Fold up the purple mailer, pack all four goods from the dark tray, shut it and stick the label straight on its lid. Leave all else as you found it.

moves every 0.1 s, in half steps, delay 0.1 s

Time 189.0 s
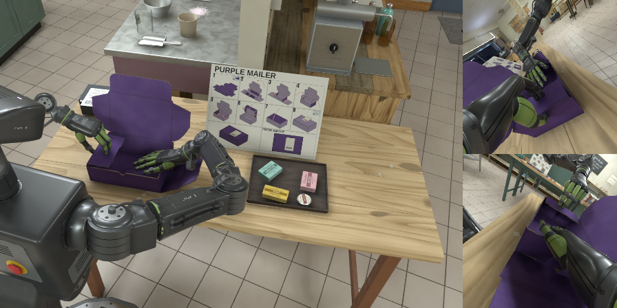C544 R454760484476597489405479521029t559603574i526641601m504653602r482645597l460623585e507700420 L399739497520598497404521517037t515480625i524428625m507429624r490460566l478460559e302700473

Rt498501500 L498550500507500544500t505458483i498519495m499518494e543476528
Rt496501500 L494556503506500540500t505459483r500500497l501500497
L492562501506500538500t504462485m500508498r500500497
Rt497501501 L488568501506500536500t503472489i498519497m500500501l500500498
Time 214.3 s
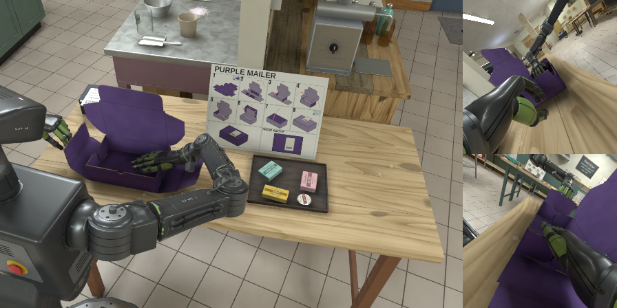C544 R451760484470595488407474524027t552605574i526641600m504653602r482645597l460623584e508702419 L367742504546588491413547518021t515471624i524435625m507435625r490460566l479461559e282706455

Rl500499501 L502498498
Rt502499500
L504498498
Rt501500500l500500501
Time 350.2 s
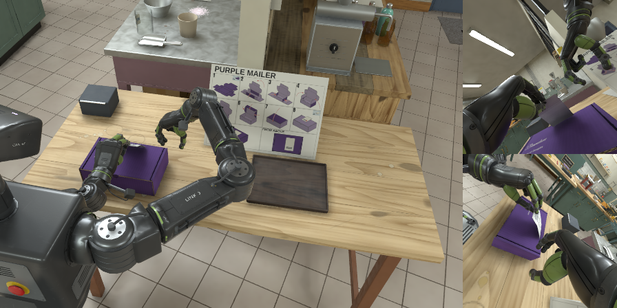C544 R463723492500600500406500535046t515516624i524578625m506578625r490540566l479539559e510683417 L425724486515547587492588453000t515456623i522446625m506447624r490457556l478458550e341746435

L497512490
L495510488e494500499
L495506490
hold
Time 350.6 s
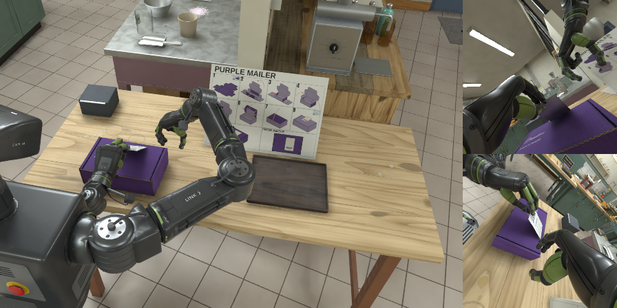C544 R463723492500600500406500535046t515516624i524578625m506578625r490540566l479539559e510683417 L425726484515547587492588454000t515456623i522446625m506447624r490457556l478458550e341746434

hold
L498498498
hold
L494498499500504500500
L488498501500512500500
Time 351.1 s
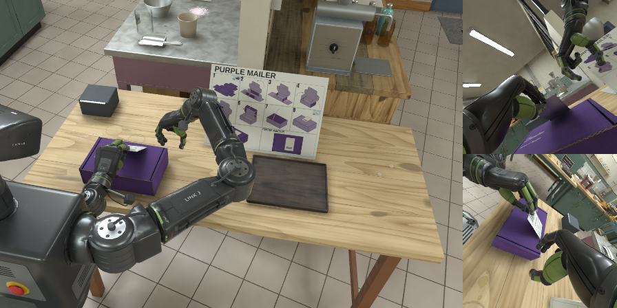C544 R463724492500600500406500535046t515516624i524578625m506578625r490540566l479539559e510683417 L424726484516547587491588453000t515456623i522446625m506447624r490457556l478458550e340747434

L486502499502514498500
L489510493
L495516487500502500500
L499520486
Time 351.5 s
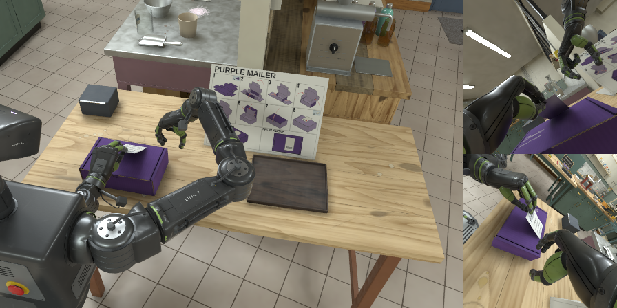C544 R463723492500600500406500535046t515516624i524578625m506578625r490540566l479539559e510683417 L423728483522547586489588455000t515456623i522446625m506447624r490457556l478458550e334747434

L497522486
L495522488
L495522490
L497520490
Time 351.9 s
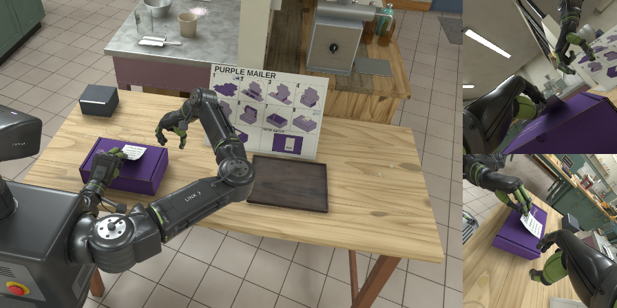C544 R463723492500600500406500535046t515516624i524578625m506578625r490540566l479539559e510683417 L423734480522547586489588455000t515456623i522446625m506447624r490457556l478458550e333748431

L497514492
L498506496t505468481i496522488
hold
hold
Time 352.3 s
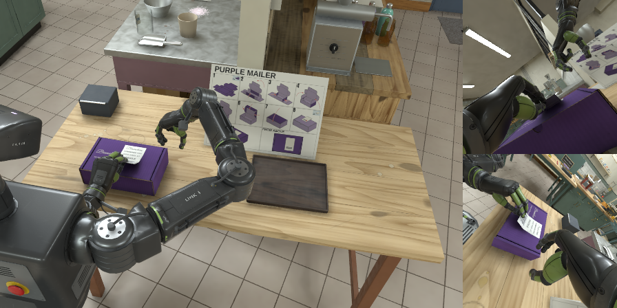C544 R463723492500600500406500535046t515516624i524578625m506578625r490540566l479539559e510683417 L422736480522547586489588454000t515456623i523447625m506447624r490457556l478458550e333749430

hold
R476502501500498500500
R452506501
R426512504500496500500
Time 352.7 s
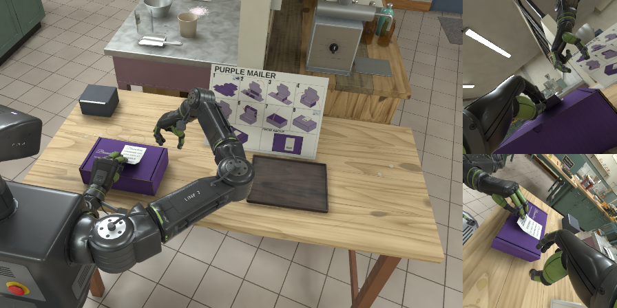C544 R458724492500600500406500534046t515516624i524578625m506578625r490540566l479539559e508683419 L422736480521547586489588454000t515456623i523447625m506447624r490457556l478458550e333749430

R414514505500494500500
R406516506500492500500
R412518505502494500500e466500536
R430526501502496500500e471502529
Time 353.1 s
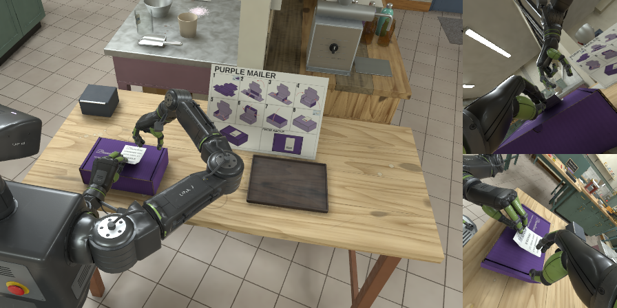C544 R439729494500600500404500530046t515516624i524578625m506578625r490540566l479539559e501685426 L422736480522547586489588454000t515456623i523447625m506447624r490457556l478458550e333749430

R450532501500496500500e478514520 Le501496508
R474540499500498500500
R490538499 Lt504468482i495521489
R500530498
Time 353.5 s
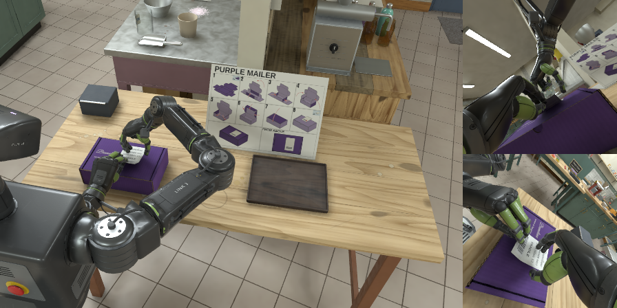C544 R433737494500600500404500528046t515516624i524578625m506578625r490540566l479539559e498688429 L422736480522547586489588454000t515456623i523447625m506447624r490457556l478458550e333749431

R500520498
hold
hold
Ri500501501
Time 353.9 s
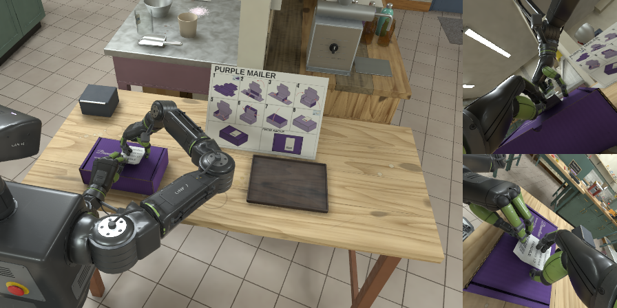C544 R432738494499600500404499528046t515516624i524577625m506578625r490540566l479539559e498689429 L422736480521547585489588454000t515456623i524447625m506447624r490457556l478458550e333749431

hold
Lt503475488i495516493m499514492
L500494498t501491497i498505498m500505498
Ri499502501 L498494500t500501500i501499500m500499500
L498494502t500503500i505497500m499497500
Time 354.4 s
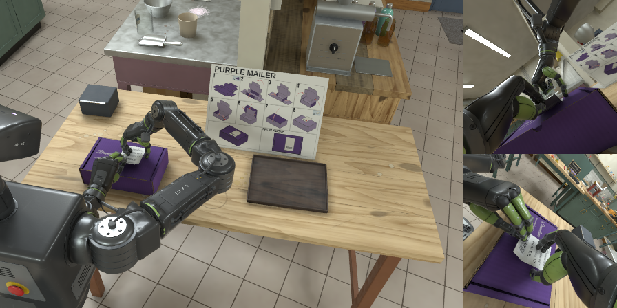C544 R433738494499600500404499528046t515516624i524577625m506578625r490540566l479539559e498690429 L423736480521547586488588454000t515457624i520447625m507447625r490457556l478458550e333748431

R502508498 L500496502t500504500i502495500m500495500
Lt500510499i501490500m500490500r500502504l501502502
Ri500503500 L498498500t500511499i500493500m500493500r500501504l501502505
Lt500511500m500496501r500502507l500501504
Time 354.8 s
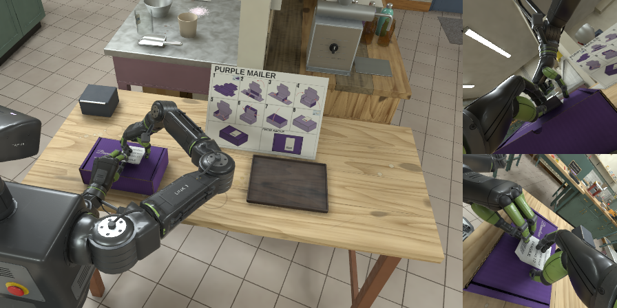C544 R433738494499600500404499528046t515516624i524577626m506578625r490540566l479539559e498690429 L423736480522547586489588455010t515464624i524439625m506440624r490458558l478460551e333748431

Rm501500500 Lt500508500m500499501l500501506
L498500500t500505501r500500504
Lr500500502l501501504
L498502502t500501501r500500502
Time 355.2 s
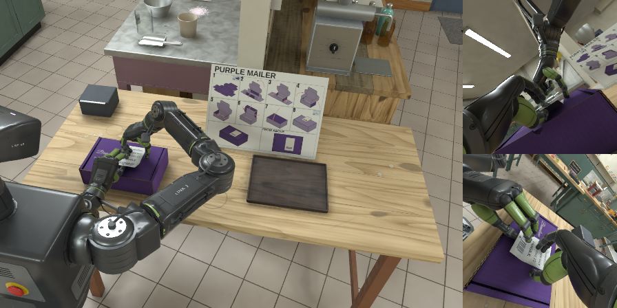C544 R433738494499600500404499528046t515516624i524577626m507578625r490540566l479539559e498690429 L423736480522547586489588454021t515473623i524437625m506438625r490459564l478461558e333748431

Ri499503500 Lt500500501
L498502502t500499501r500501501
Lt500499501
Lt500499501r500500501
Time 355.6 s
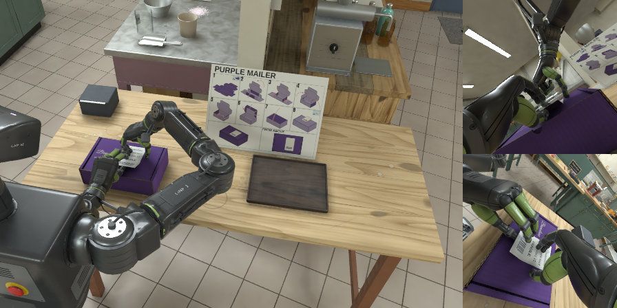C544 R433738494499600500404499528046t515516624i523578625m507578625r490540566l479539559e498690429 L423736481522547586489588454019t515472624i524437625m506438625r490460565l479461559e333748431

L498500502t499499501
Ri500502500 L498500498
L497498492t500498500
Rm499500500 L495498487
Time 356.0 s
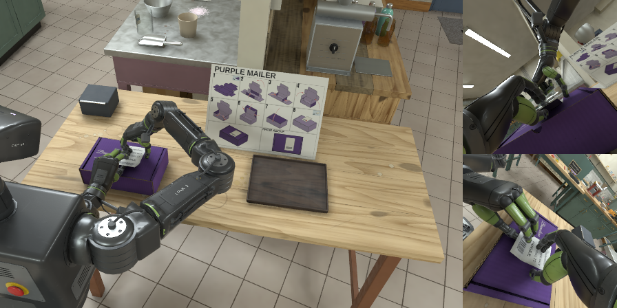C544 R433738494499600500404499528046t515516624i523578625m507578625r490540566l479539559e498690429 L422736481522547586489588454018t515471625i524437625m506438625r490460566l479461559e333749431

L494498483t500499499
Rm499500501 L496496480
Ri501502501 L496496480
L494496481
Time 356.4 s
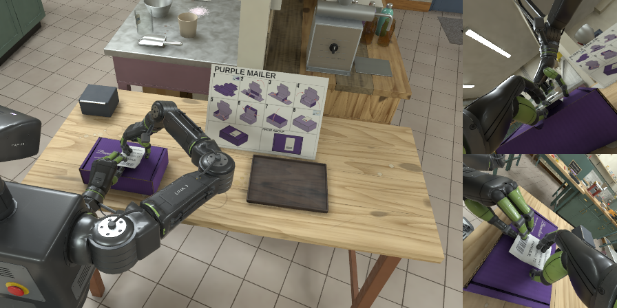C544 R433738494499600500404499528046t515516624i523578625m506578625r490540566l479539559e498690429 L422736477522547586489588455017t515469624i524437625m506438625r490460566l479461559e332750429

L494494479
L494492479
L496490478
L496488478
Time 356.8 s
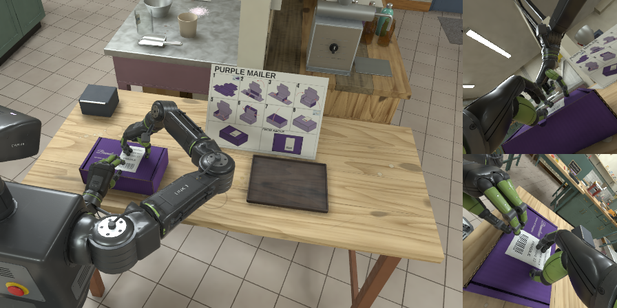C544 R433738494499600501404499528046t515516624i524578626m506577625r490540566l479539559e498690429 L421735473522547586488588454017t515469624i524437625m506438625r490460566l479461559e332751427

L494490479e502502498
R500504496 L494488483e502500502
R500494496 L497482488e504498502
R499486490i501501500 L497476492
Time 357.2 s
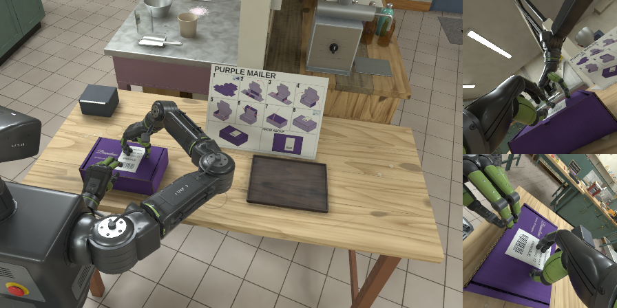C544 R433738494499600500404499528047t515516624i524579626m506578625r490540566l479539559e498689429 L420733469522547586489588454017t515469624i524437625m506438625r490460566l479461559e333751427

R496478480 L497474494
R492480467i500498499 L499480494
R489486451
R491498449i499499500 L498496498
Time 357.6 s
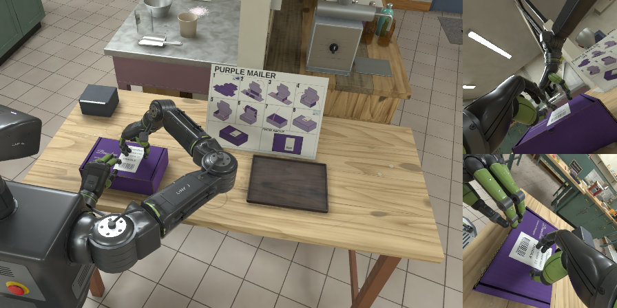C544 R432735489500600500404500528047t515516624i524578625m506578626r490540566l479539559e502688426 L420729468522547586489588454017t515469624i524437625m506438625r490460566l479461559e334751427

R491508457
R493514471
R495514487e504504496
R498514496
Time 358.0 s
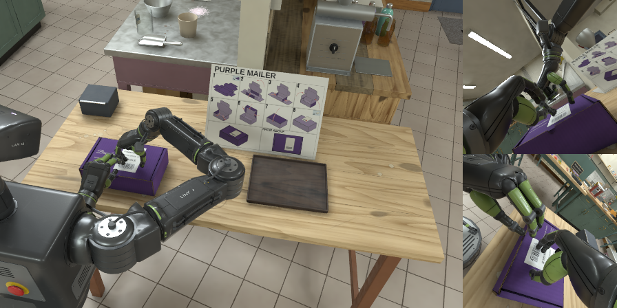C544 R431737481500600500404500528046t515516624i524578626m506578626r490540566l479539559e505688423 L420729468522547586489588454017t515469624i524437625m506438625r490460566l479461559e334751427

R498512500 L498498498
R498508498
hold
R500504498m501501500
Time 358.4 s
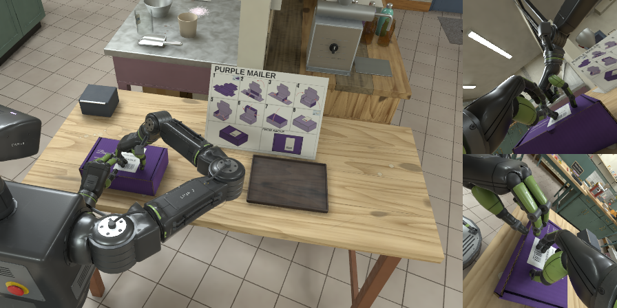C544 R430739481500600500404500528046t515516624i524578626m506577625r490540566l479539559e504689423 L420728468522547586489588455017t515469624i524437625m506438625r490460566l479461559e334751427

hold
Rm501502500
hold
Rm500502501
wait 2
Rm500502501 L498496498
hold
L500496498
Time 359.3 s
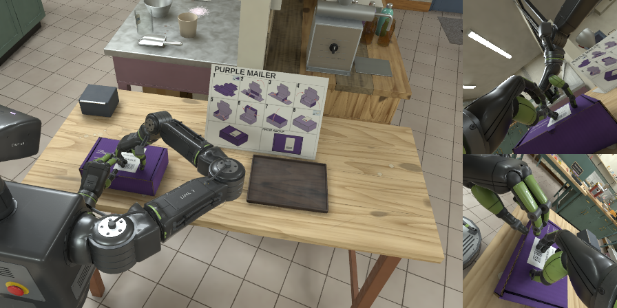C544 R430739481500600500404500528046t515516624i524578626m507577625r490540566l479539559e504689423 L420728468522547586489588454017t515469624i524437625m506438625r490460566l479461559e334751427

hold
L498498498
R500500498t500494500i500506499m500509501 Lt500506500i500494500m500493500
R502486498t500482500i501520499m500524500 L498490498t500518500i500482500m500481500
R508468499t500473499i500529498m499537498 L498482498t500529500i500471500m500475500
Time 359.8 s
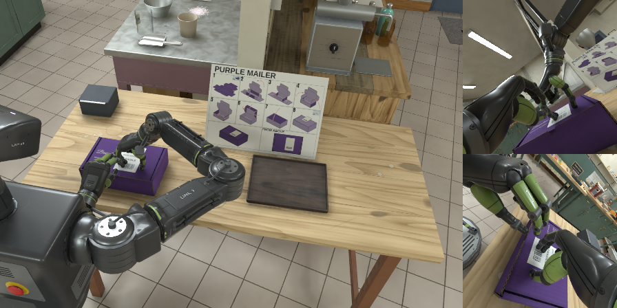C544 R431739481500600500404500528052t515513624i524581625m507581625r490540566l479539559e505689423 L420728468522547586488588454023t515472624i524434625m506434625r490460566l479461559e334751427

R526446499500506500500i500522499m499526498 L498468498t500534500i500464500m500469501
R548432497500512500500m500509499e527464471 L498458498t500527499i500473499m500472500
R574430496500518500500t500496499i500501500m500497501 L498452498t500516498e520492518
R592436496500520500500i500499500 L500454498e522494518
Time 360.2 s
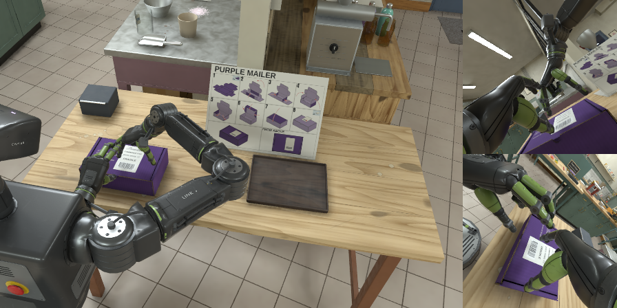C544 R439727481500600500406500534096t515488623i524607624m506610624r490540566l479539559e510683417 L420721468522547586489588454096t515509624i524396625m506398626r490460566l479461559e337749429

R598442498500520500500m500497501 L500466498m500498499e517496512
R590446498500520498500 L498476498
R568460499498516498500 L496488498
R542472498500510500500 L496494498
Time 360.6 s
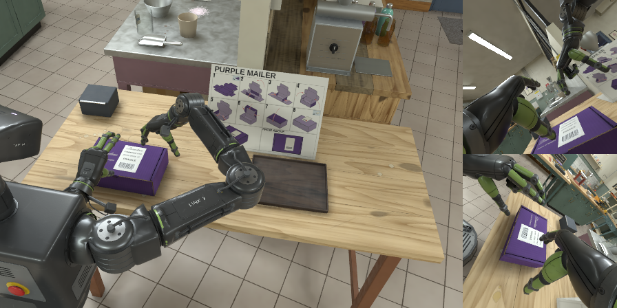C544 R459716481500600500412500548096t515487623i524606624m506607625r490540566l479539559e516679407 L420715468522547586488588454096t515512623i524394624m506394625r490460566l479461559e340749431

R520484498
hold
hold
hold
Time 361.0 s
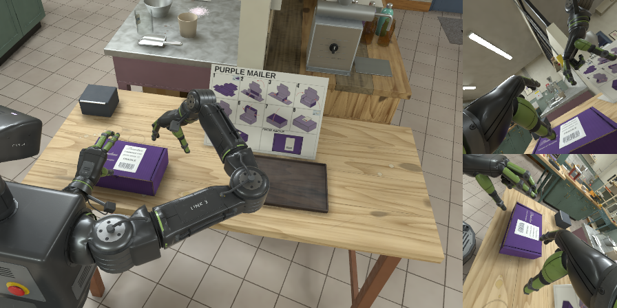C544 R463713481500600500414499550096t515487623i524606624m506606625r490540566l479539559e517679406 L420714468522547586489588454096t515512623i524394624m506394625r490460566l479461559e340749431

hold
hold
R496498498
hold
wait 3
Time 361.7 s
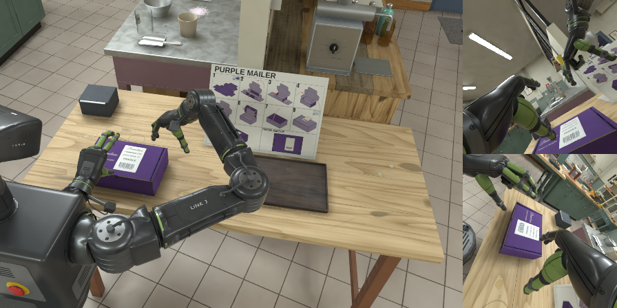C544 R463713481500600500414500550096t515487623i524606624m506606625r490540566l479539559e517679406 L420714468522547586489588454096t515512623i524394624m506394625r490460566l479461559e340749431

hold
hold
hold
hold
